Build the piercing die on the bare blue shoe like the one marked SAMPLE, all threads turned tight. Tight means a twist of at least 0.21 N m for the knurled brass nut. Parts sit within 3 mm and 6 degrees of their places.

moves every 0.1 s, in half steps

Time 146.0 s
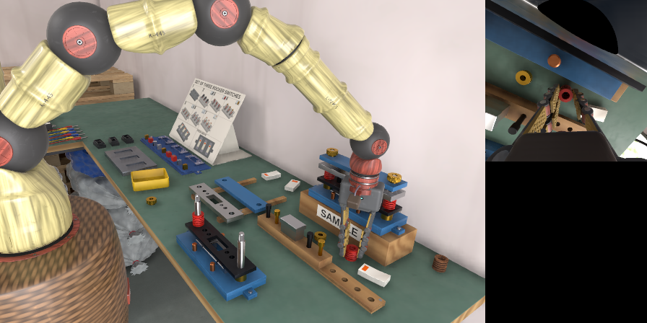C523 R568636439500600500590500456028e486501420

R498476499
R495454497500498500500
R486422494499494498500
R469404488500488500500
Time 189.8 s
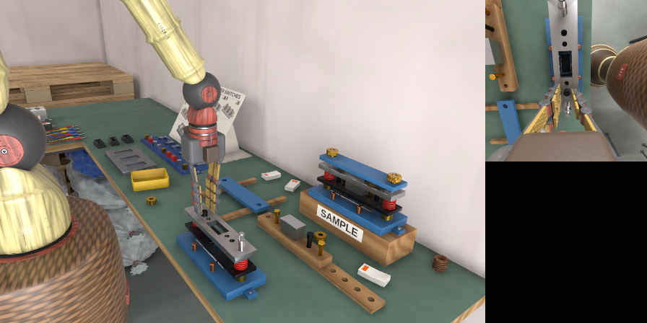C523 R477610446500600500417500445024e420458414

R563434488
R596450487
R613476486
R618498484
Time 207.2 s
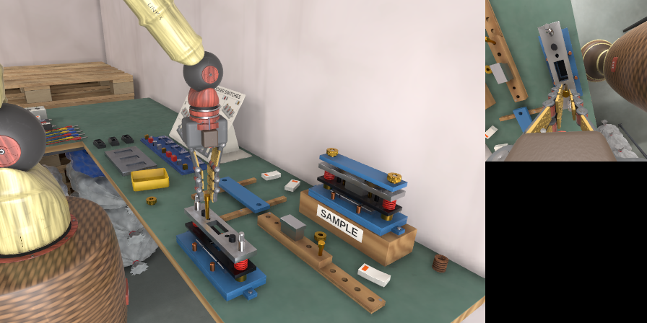C523 R478601442500600500407500463014e414455410

R499510496
R497506497
hold
hold
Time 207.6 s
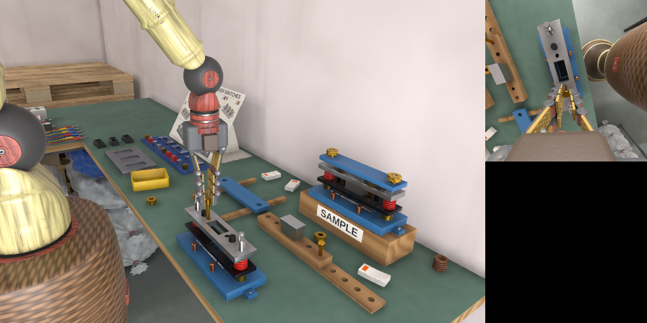C523 R479603442501600500407501463014e415456410

R497500497
R497506497
R497518497
R498528499
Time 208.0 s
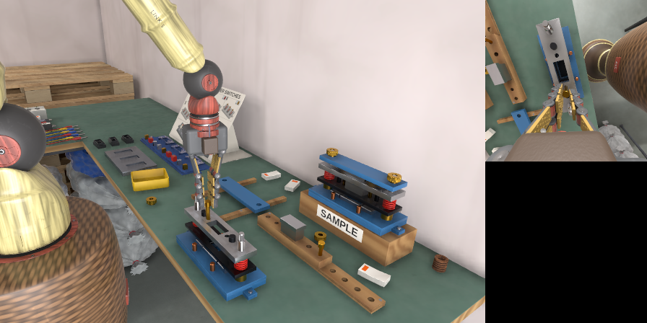C523 R478606442501600500407501463014e416456411

R498540499
R498542499
R497536497
R497524497
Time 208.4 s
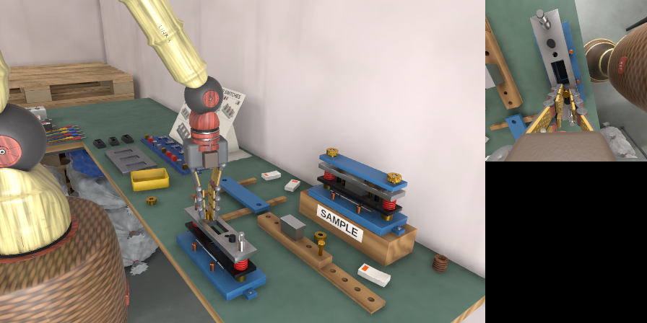C523 R479614442501600500407501463014e422459414

hold
R497502497
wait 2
R497500497500500500510
R497498497
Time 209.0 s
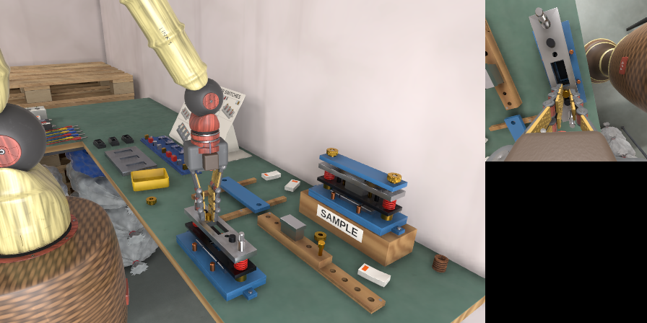C523 R479614442501600500407501463014e423460414

hold
hold
hold
hold
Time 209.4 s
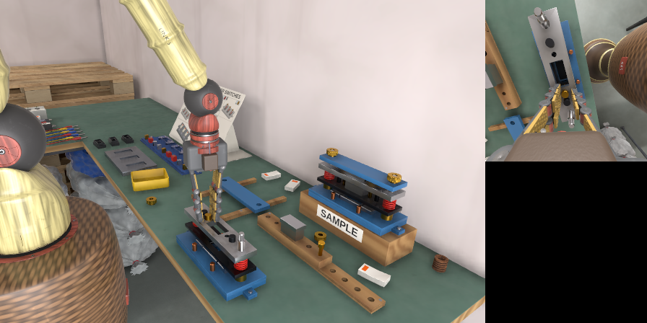C523 R478614442501600500407501463024e423460414

R499496498
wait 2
R501478498
R507458496500498500509
R527440492
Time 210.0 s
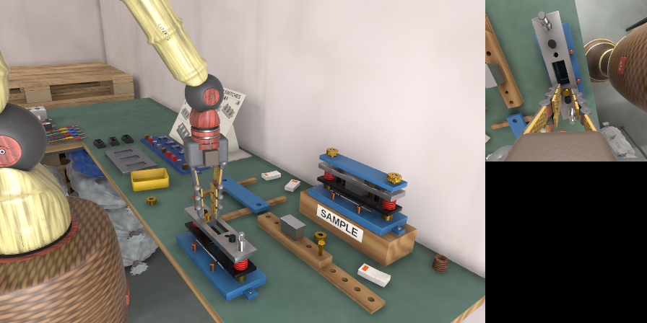C523 R479611442501600500407501462024e420459413

R548438486500496500500
R577450484500492500500
R596472480501490502500
R606494479501490502500
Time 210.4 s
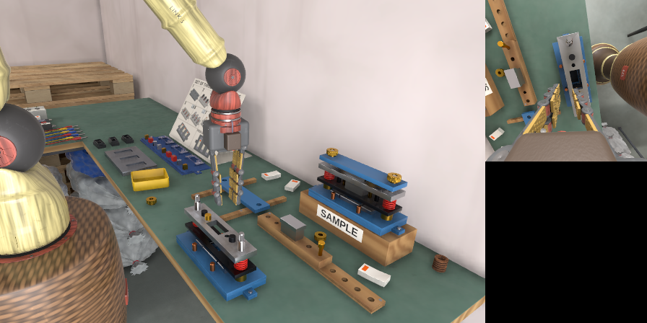C523 R493601440500600500409500458031e424458412

R608506477500492500500
R605510475499492498500
R603510476499490496500
R603512476499490496500
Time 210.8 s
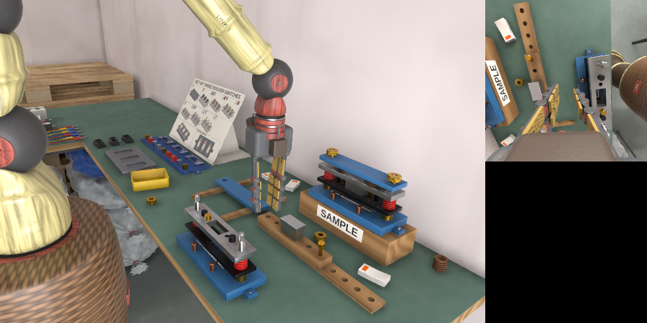C523 R515603436499600501412500453033e440463413

R606516477499490498500
R604522478499490498500
R600528479499490498500
R582534482499492498500
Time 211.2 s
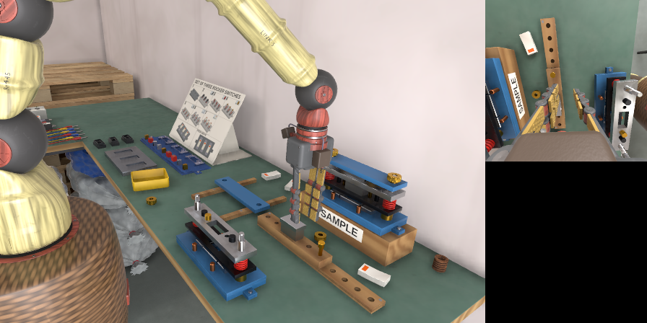C523 R537608432499600500416499447033e457472414

R564536485499494496500
R535534492
R513528496
R500516500
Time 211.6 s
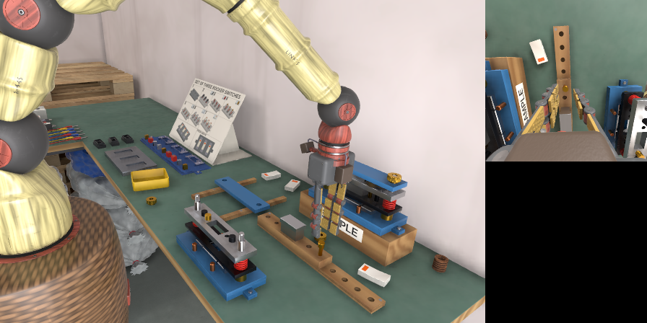C523 R546616430500600500417500444033e466479414

hold
hold
hold
hold
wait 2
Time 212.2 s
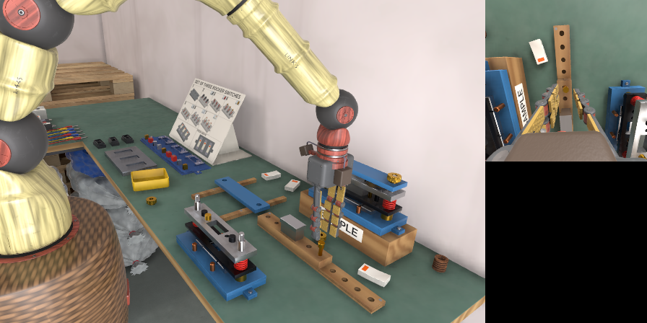C523 R546617430500600500417500444033e466480414

hold
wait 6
R498514501
R498530501
R496538499
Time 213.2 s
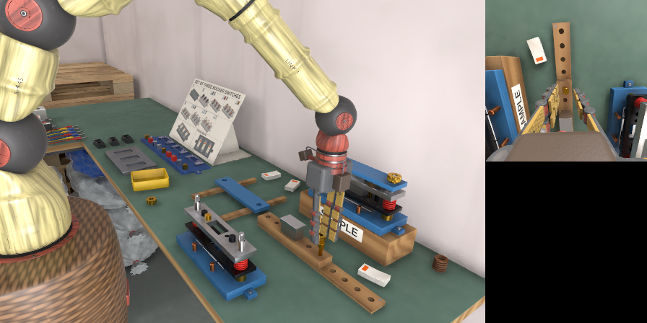C523 R546621430500600500417500444033e467481414

R498530499
R498516499
hold
Re504516501
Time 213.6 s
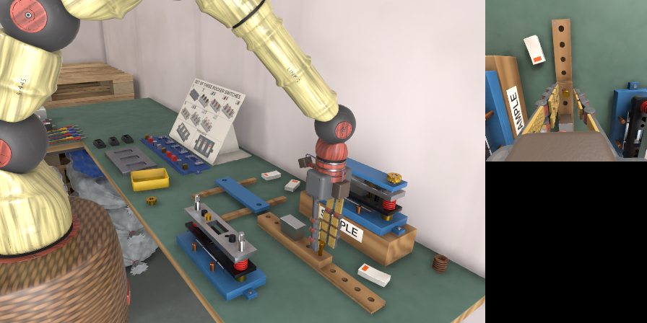C523 R546624430500600500417500444033e469483415

R498496499502500499467
hold
hold
hold
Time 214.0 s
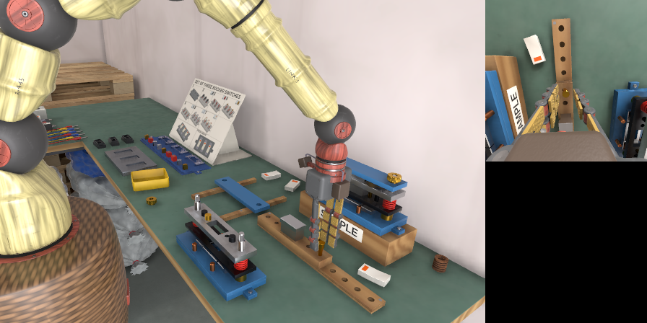C523 R546624430501600501417501444033e469484414

hold
hold
hold
hold
